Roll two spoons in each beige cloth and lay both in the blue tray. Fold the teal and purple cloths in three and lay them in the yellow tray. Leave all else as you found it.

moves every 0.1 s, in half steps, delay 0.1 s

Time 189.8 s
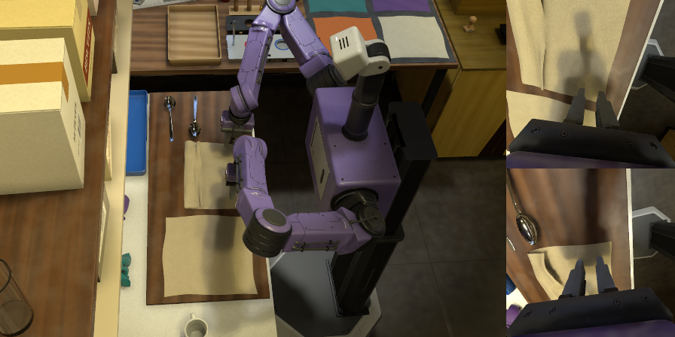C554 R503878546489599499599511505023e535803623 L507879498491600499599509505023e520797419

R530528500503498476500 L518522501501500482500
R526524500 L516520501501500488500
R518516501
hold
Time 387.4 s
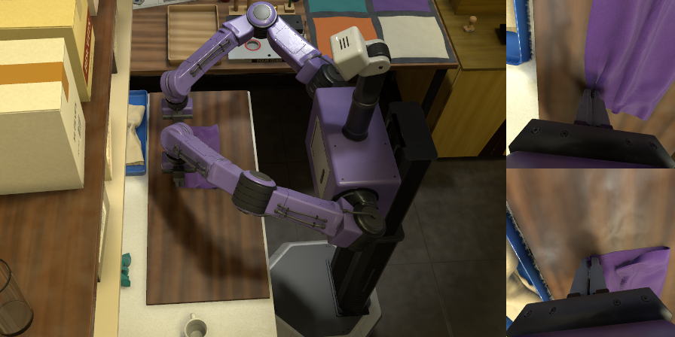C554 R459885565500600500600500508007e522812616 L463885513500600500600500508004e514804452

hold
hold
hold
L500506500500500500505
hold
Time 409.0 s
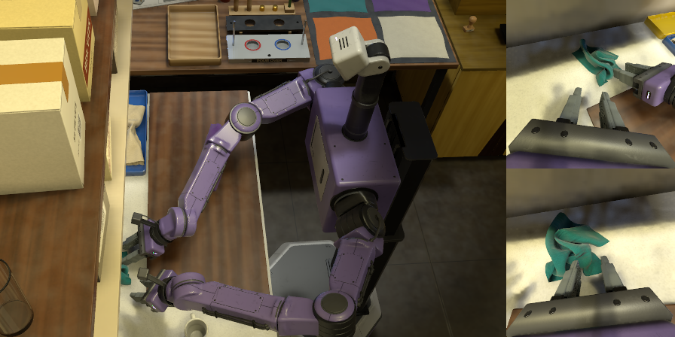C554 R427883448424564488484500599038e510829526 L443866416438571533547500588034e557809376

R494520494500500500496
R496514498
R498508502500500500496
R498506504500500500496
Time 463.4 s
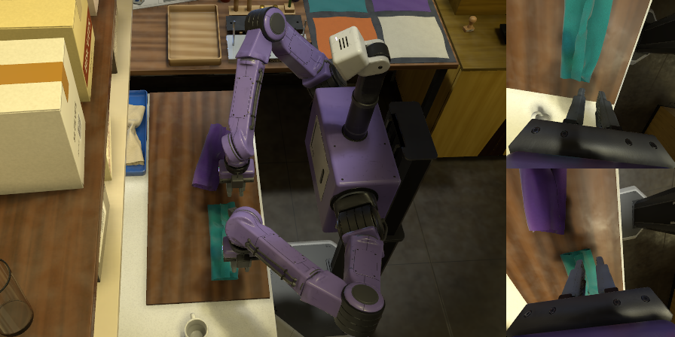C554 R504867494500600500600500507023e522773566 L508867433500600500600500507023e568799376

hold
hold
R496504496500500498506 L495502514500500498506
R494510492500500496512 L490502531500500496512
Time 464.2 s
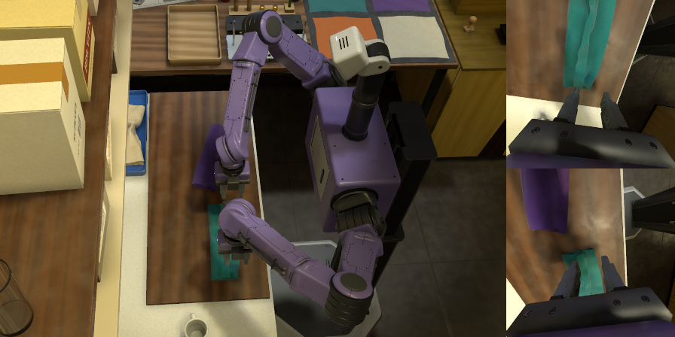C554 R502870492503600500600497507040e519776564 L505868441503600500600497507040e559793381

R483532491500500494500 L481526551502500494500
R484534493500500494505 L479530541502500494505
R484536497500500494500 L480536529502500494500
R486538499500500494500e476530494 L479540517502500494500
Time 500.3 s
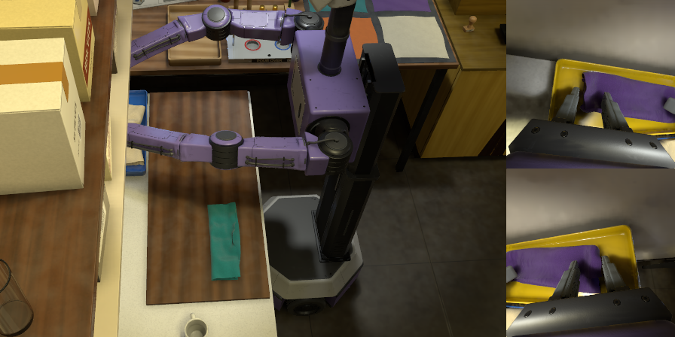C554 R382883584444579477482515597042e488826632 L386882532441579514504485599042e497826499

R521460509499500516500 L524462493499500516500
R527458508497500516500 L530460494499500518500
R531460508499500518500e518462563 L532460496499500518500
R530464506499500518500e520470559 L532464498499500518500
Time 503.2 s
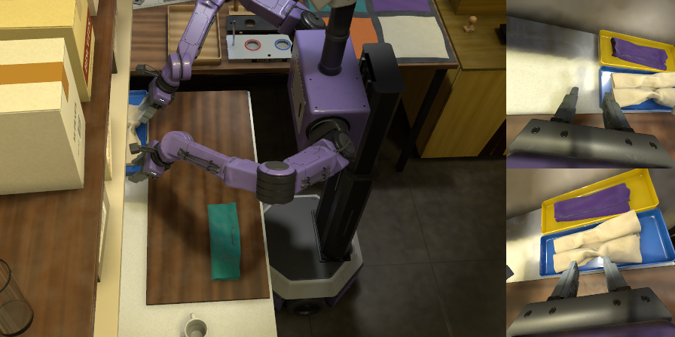C554 R435866560446583482489514598045e496800645 L434866506441579514508488599045e529794450

R601502412502508474500e491476426 L589504416496506472500
R599502412502508474500e493480422 L587502416496506472500
R597502412502508474500e495482418 L585504417496506470500
R593504412502508474500e497486414 L581504415496506470500
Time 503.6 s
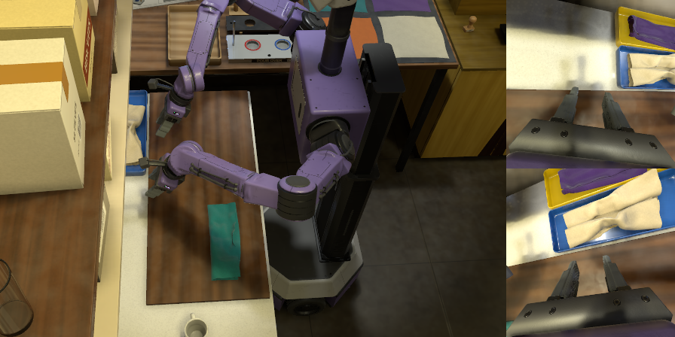C554 R450866546458589485495514599045e495796633 L447866493453587514509489599045e541796441

R589506410502508474500e499490412 L579506415496506470500
R585508411503506476500e501496412 L573506415496506470500
R581508413503506476500e503502414 L569508418496506470500
R575508417502506474500e505508416 L565508420496506470500
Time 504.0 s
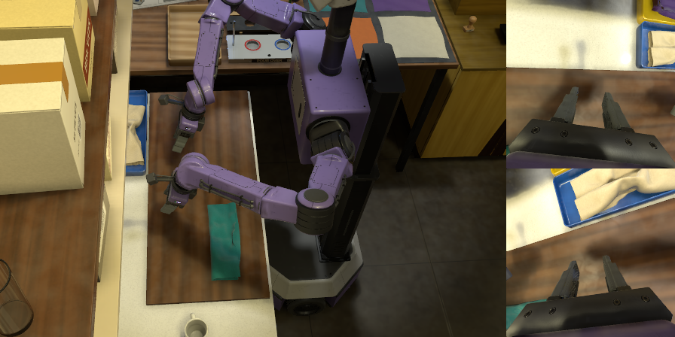C554 R464868533469594488501513599045e495795619 L459867480467593514510489599045e551800435

R569508420502508474500e505514418 L559508422494506470500
R563508424502508474500 L556508426494506470500
R558508426502508474500 L550508429494506470500
R552508433503508476500 L544508433496506470500
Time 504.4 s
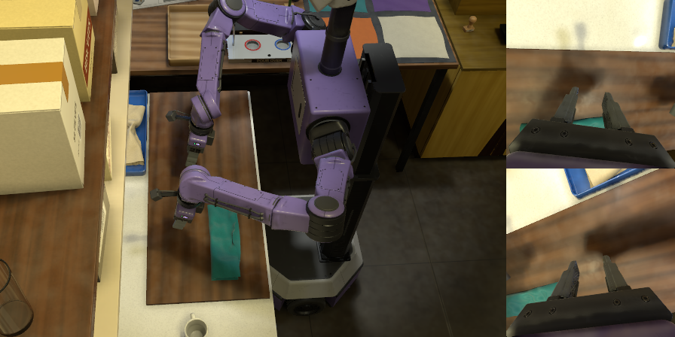C554 R474869521482598491507510599045e496797607 L468869469481597512512490599045e556803433

R546508439503506476500 L538508440496506470500
R541508445503506476500 L533506446496506472500
R533506454501506476500 L527506454494504474500
R524504468501506482500 L518504469497504480500
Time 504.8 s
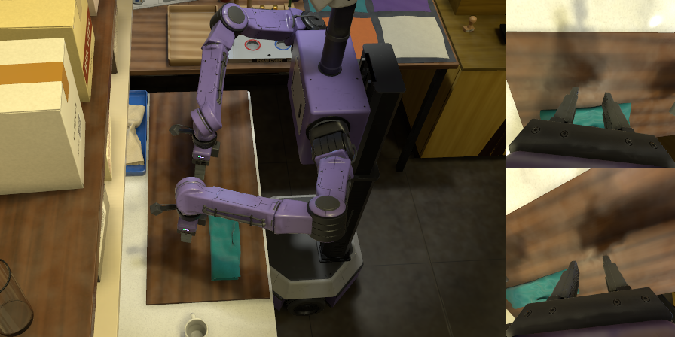C554 R480870512495600493512507599045e498801597 L473870460496599511513490599045e556801434

L511502483497502488500
hold
hold
hold
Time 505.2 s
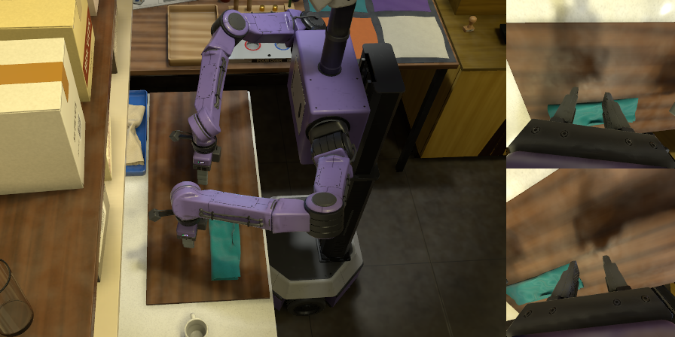C554 R482870509499600493514507599045e498802594 L475870458501600510514490599045e555800434

hold
B500500502
B500500511
B500500528
R502500498 L502500498 B500500547
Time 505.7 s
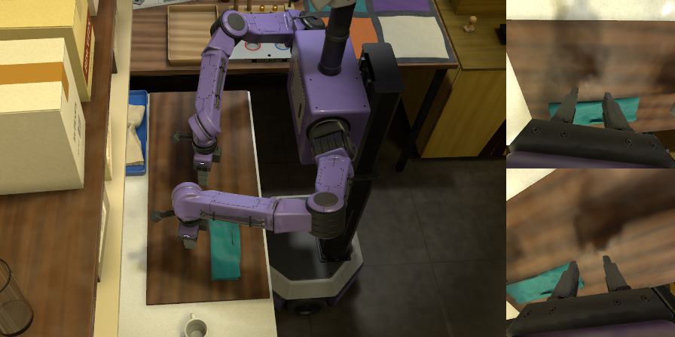C554 R483870507500600493511507599045e497802592 L478870455501600509511491599045e558800434

B500500558
L506500496 B500500558
L504500498 B500500548
B500500531
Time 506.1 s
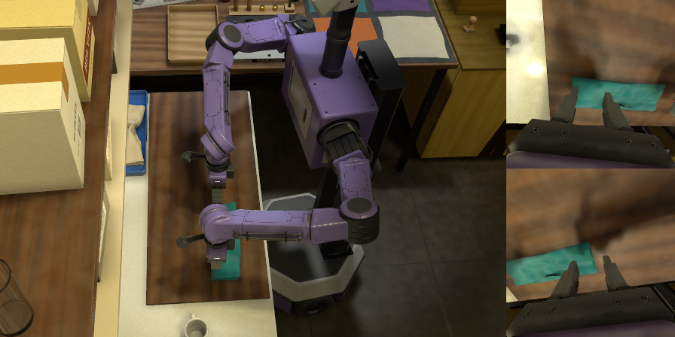C554 R494870491500600494495506600045e494802578 L497870439499599510495490599045e580800431

L496498504
R496500504 L494500506
L494500504
R498500502
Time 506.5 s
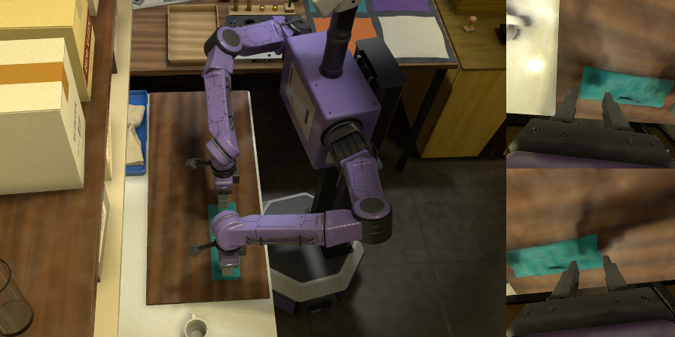C554 R495870490501600493493507600045e494802576 L499870438499600510493490599045e582800431

hold
hold
R500506500 L500506500
R500512500 L500512500
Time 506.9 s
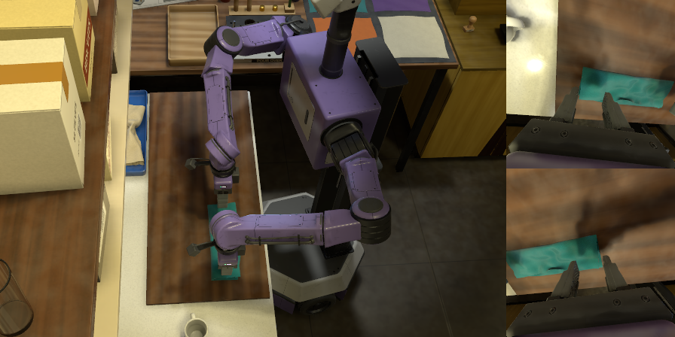C554 R495870490501600493493507600045e494802576 L499870438499600510493490599045e582800431

R500526500 L500526500
R500536498 L502536500
R500548498 L502548498
R500554498 L502554498
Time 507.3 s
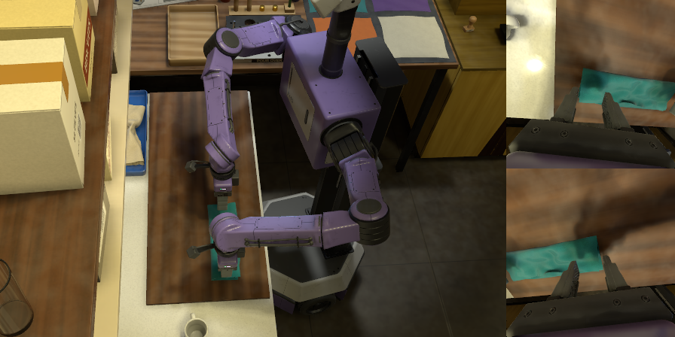C554 R495875489501600493493507600045e493804576 L499875437499600510493490599045e581801431

R500554498 L500556498
R500552500 L500552500
R500542500 L500542500
R500530500 L500530500
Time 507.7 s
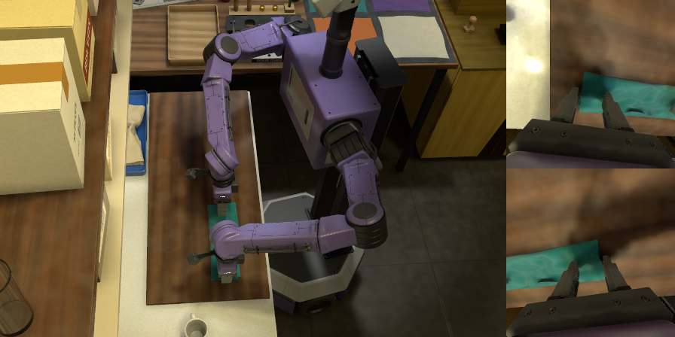C554 R495883489501600493493507600045e493808574 L499883437500600510493490599045e580804430

R500518500
hold
L500504500
hold
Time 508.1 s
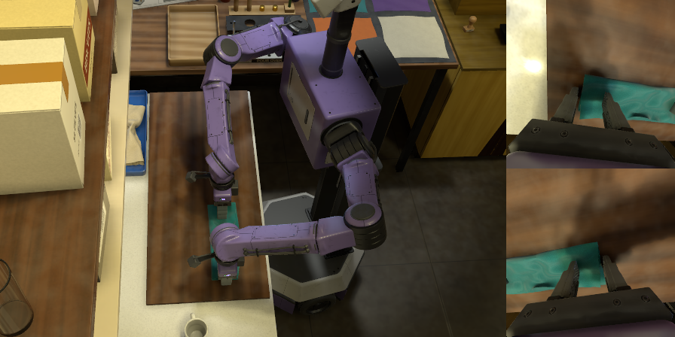C554 R495885489500600493493507600045e493809574 L499885437499600509493491599045e579804430

hold
R500504498498500500496 L500504502500500500496
R500506496 L500504504
R502506494496500500496 L500504508502500500500
R502506492 L498504508504500500496
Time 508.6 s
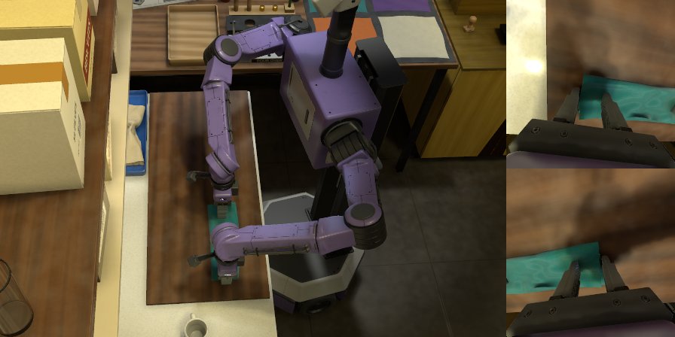C554 R495885489500600493493507600038e493809574 L499885438499600509493491599041e579804430

R501506490496500498496 L499504510506500500500
R501506486494500498500 L498504508506500500496
R501506486494500498496 L498504508508500502500
R501506484492500498500 L498504506508500502496
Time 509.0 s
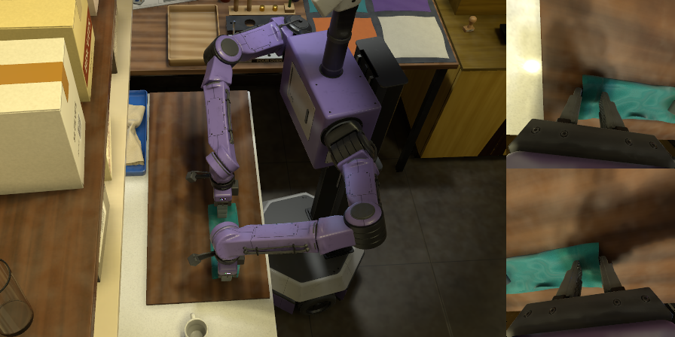C554 R496885488500600491493509599031e493809574 L499885439499599511493489599034e579805430

R499506486492500498496e492510506 L498504508510500501500
R499506486490500499500e491510509 L496504506510500501496
R499506486490500499496e491510509 L497506508512500499500
R499506486488500499500 L497504508512500501496
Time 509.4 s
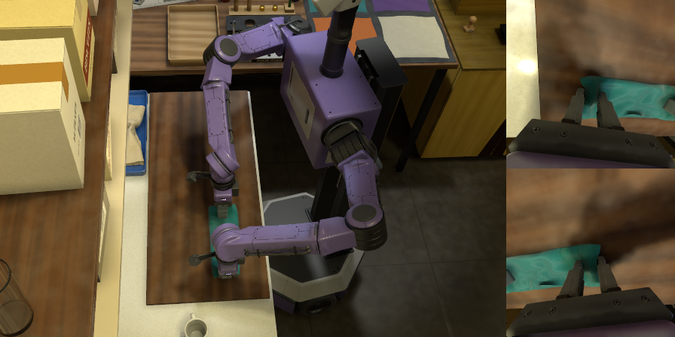C554 R496885487501599488493512599025e492810575 L499885440499599516493484599027e580806430

R499506486486498499496 L497506508512500501500
R499506484484498499500 L496504506508500502496
R499506484486498499496 L497504508
R499506484490500499500 L496504506504500500496
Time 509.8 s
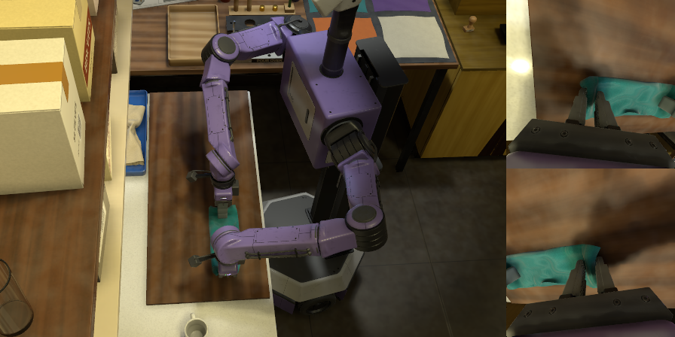C554 R496885486501598482493518598019e491810577 L499885442498598520493480598019e580807429

R497506486494500498496 L496504504
L498504502502500500496
R498506492498500500496 L498504500
L498504498500500500497
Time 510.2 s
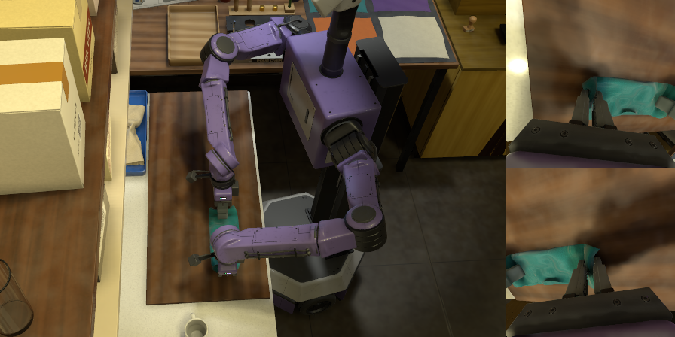C554 R496885485501598480493520598012e491810577 L499885443498598521493479598012e580807429

R500506496498500500497
L498506498500500500497
R500506496500500500497
R500506496500500500500
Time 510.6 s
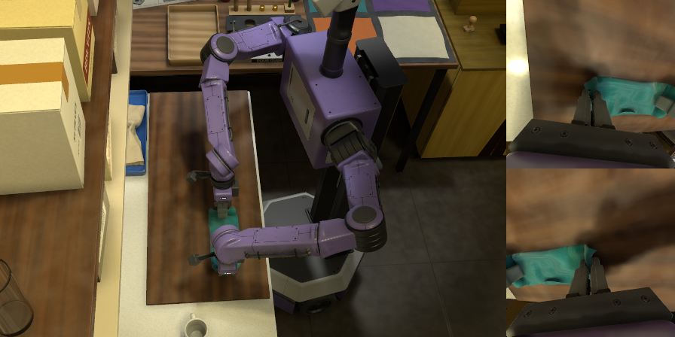C554 R496885485501598479493521598006e491810577 L499884442498598521493479598008e580807429

hold
L500506498500500498497
R498504496500500500497
hold
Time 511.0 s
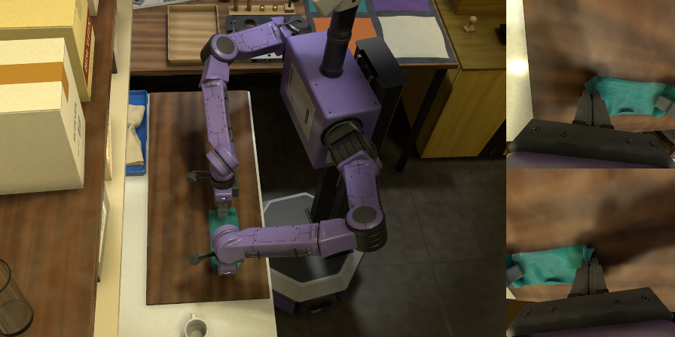C554 R496885485501598479493521598005e491810577 L499884443498598521494479597006e580806429

hold
R500504498500500500505
hold
R500504498500500500505
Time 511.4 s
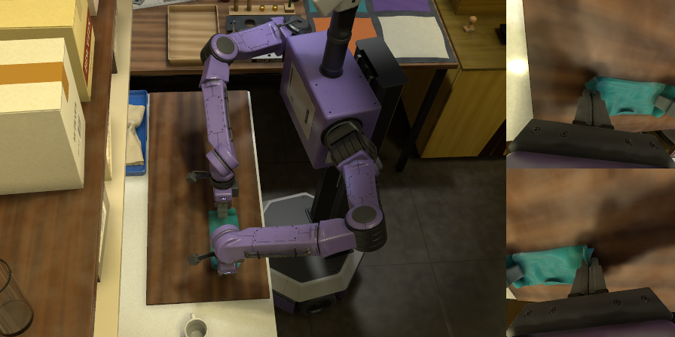C554 R496885485501598479493521598006e491810577 L499884443498598521494479597006e580806429

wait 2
R498486498 L500492498
R498468500 L498476500
R494450502 L496460502
R493444508 L494450506
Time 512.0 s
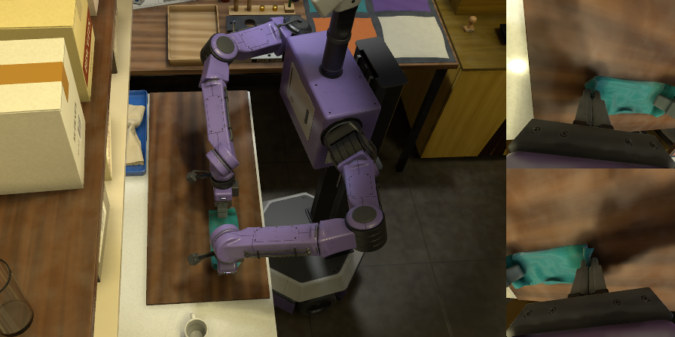C554 R496883484501598479493521598006e491808577 L498882442498598521493479597005e580806430

R487446519 L489446517
R482452529e486480533 L482450527498500500497
R469456542500498502500 L471456542498498504500
R457460557498498506500 L459460557498496508500
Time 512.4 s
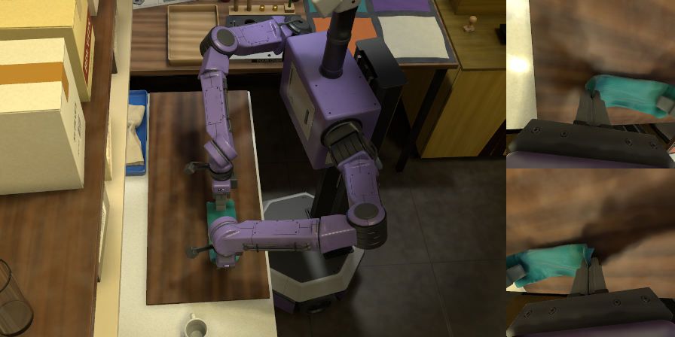C554 R494875487501598479493521598006e489804582 L497874445498598521493479598004e579802431

R444464574499496514500 L450464573497496514505
R435466586497496520500 L443466588497494520500
R430472595497494524500e478466596 L440472596495494524500
R426478597498494526500e480472599 L436478600496494526500
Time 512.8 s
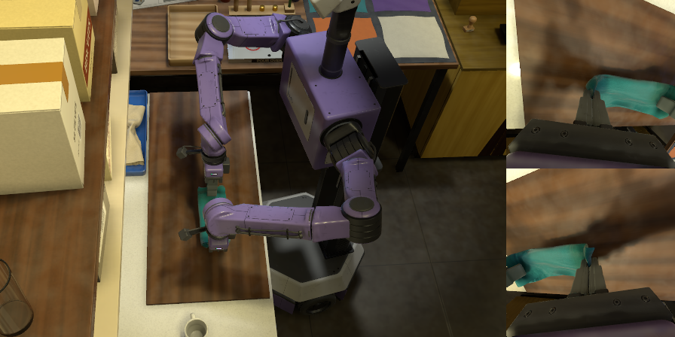C554 R485869498494597478490522597006e486798594 L489869456491598519492481598005e575799433

R426488597498494526500 L436484598496494526500
R426492593498494526500 L436490596498492526500
R429494591497494524500 L438494592498492528500
R429494591498492526500e494496595 L438496592498492528500
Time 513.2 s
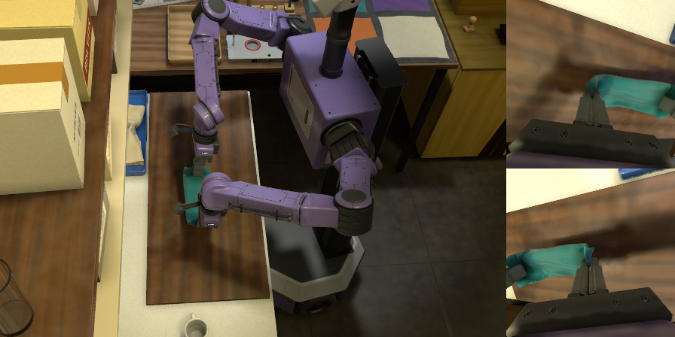C554 R474867512482595475484522596006e483795609 L479867471478596515491482598005e568795435

R429496589498492526500 L440496592496494528500
R429498589498494526500 L439496590496494526500
R429498587498494526500 L439496590496494526500
R433498584496494526500e508510590 L441496586496494526500
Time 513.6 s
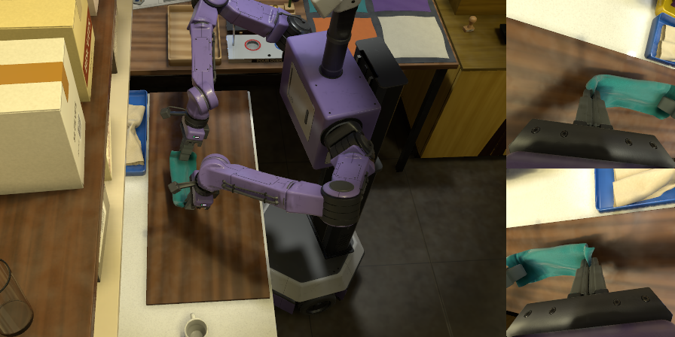C554 R463866526470591473477521595006e483795624 L470866484464593512490483598005e559791440

R435498580498492526500e507518588 L443498584496492528500
R437498576496494526500e511520585 L447498579496492528500
R438498572498494526500e513522579 L449498575496492528500
R442500570498494526500e515526575 L452498571496494526500
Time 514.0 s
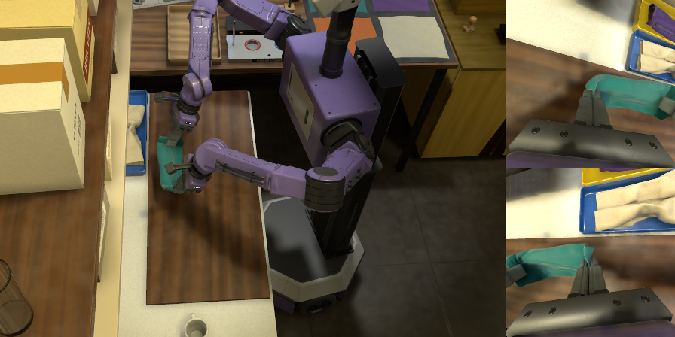C554 R452866538459586470471519594006e485798637 L461866497451587508488485598005e550787448

R446500563498494526500 L456498567496494526500
R450500559498494526500 L460498561496494526500
R455500551496492526500 L463500556496494526500e457484553
R461500545495494524500 L469500548496494526500
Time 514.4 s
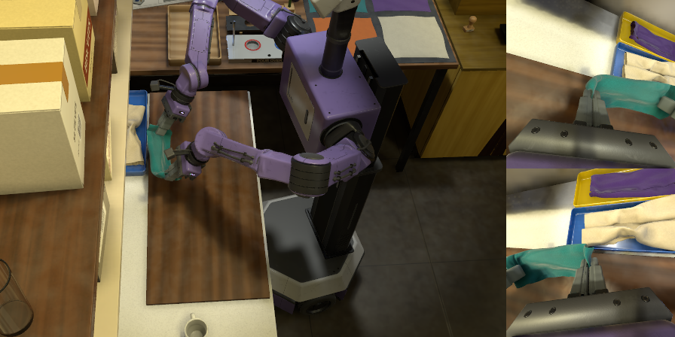C554 R444866548448579467465516592006e487802647 L454865507439579504487485598005e543785455

R472500532497494518500 L480500533
L489500519499496512500
hold
hold
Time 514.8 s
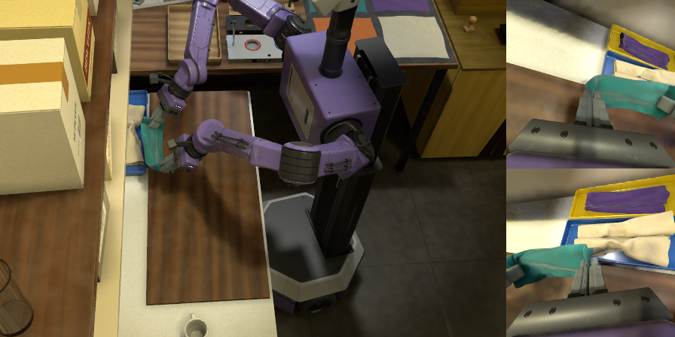C554 R440866553442573464461514591006e489804652 L451866512432573501486486598005e539784460

hold
hold
B500500499
B500500489
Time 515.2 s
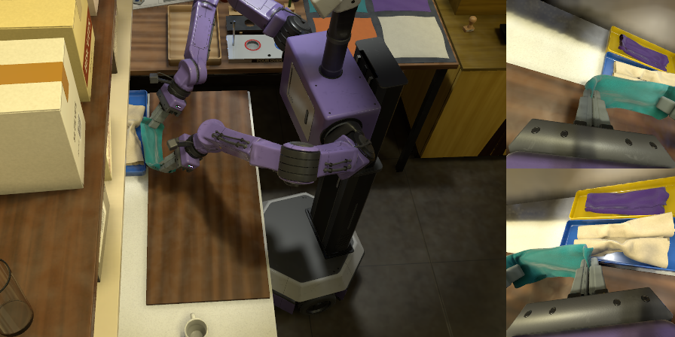C554 R440866553442573464461514591006e489804652 L451866512431573501486486598005e539784460

B500500472
R500498502 L500498502 B500500453
L498498506 B500500443
R500500508 B500500443
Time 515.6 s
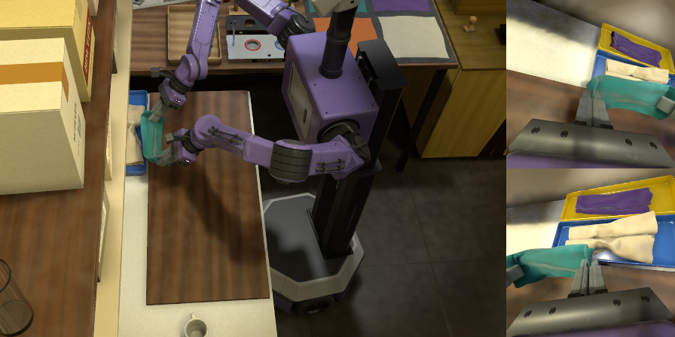C554 R439866565439573469469514594006e499804662 L447866524432573507494485599005e528784465

B500500453
R502500498 L502500498 B500500471
hold
R500500492 L502500492
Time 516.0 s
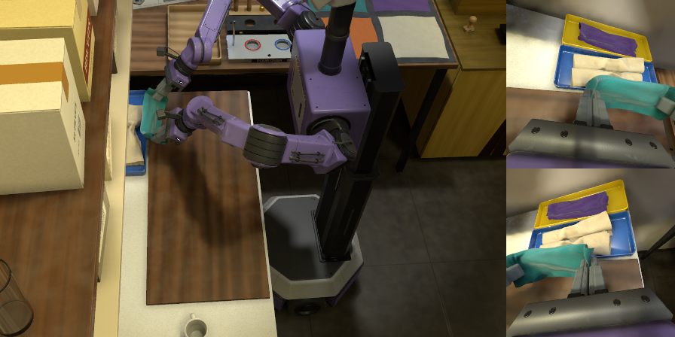C554 R441866583436573476480514597006e509804670 L443865541433573514506486599005e519784471

hold
L500500498
hold
hold
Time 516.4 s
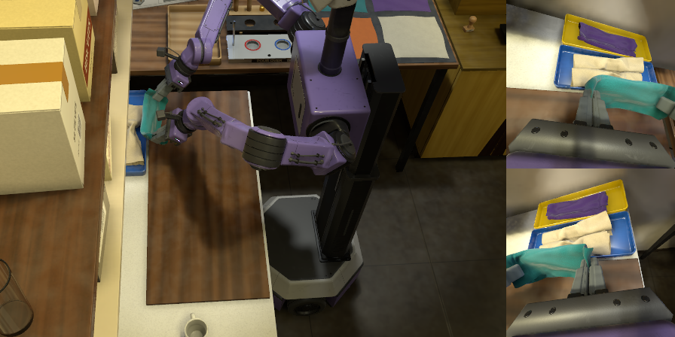C554 R440866582436573476480514597006e508804669 L443865540433573514505485599005e519784471

hold
hold
R488498499 L488500499
R474498500500500502500 L474500500500502502500
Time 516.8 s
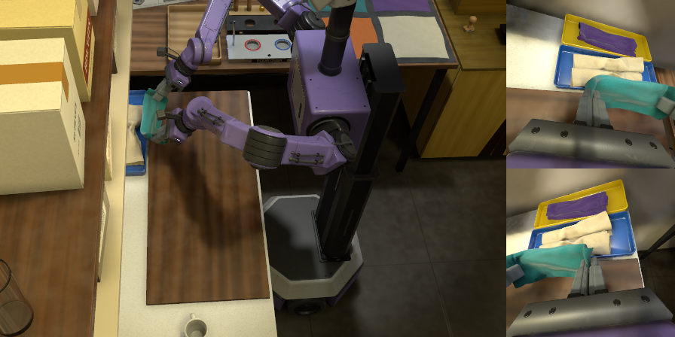C554 R440866582436573476480514597006e508804669 L443866540433573514505486599005e519784471

R460498498 L460500500
R450500499500500504500 L450502499498500504500
R442500498500500506500 L444502497500500504500
R436500498 L438500498498500506500
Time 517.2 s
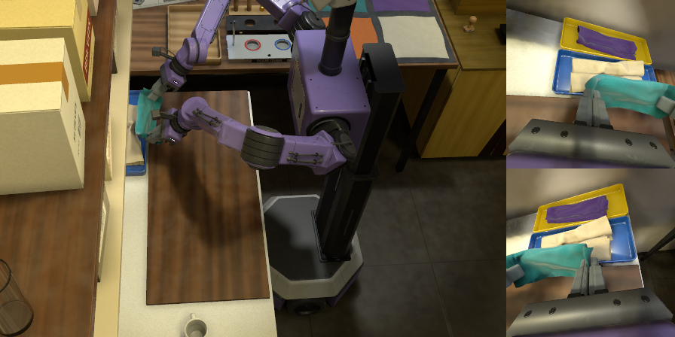C554 R434866582435572476480514597006e506804667 L437866540432572514506486599005e517786472

R432500498498500506500e479512477 L432500498500500506500
R426500499498500506500e476514475 L426500497500500506500
R422500497498500508500e476514473 L422500497500500506500
R418502497e474514468 L418500497500500508500
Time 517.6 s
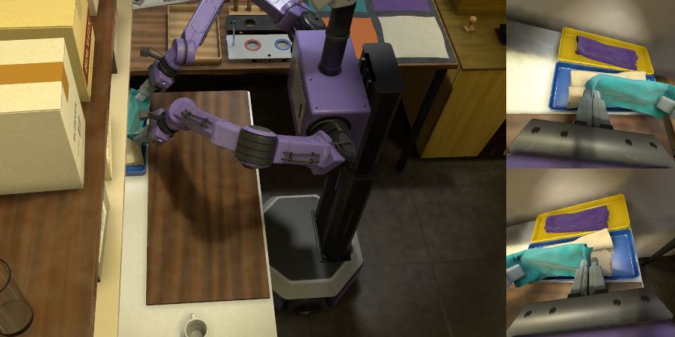C554 R424866581433570476479514597006e503806663 L427866540430570514506486599005e513789475

R418500495500500508500e472516464 L418500495498500508500
R416500495 L416500495498500508500
R414502495498500506500 L414502495
R414506495498500506500 L412506495500500506500
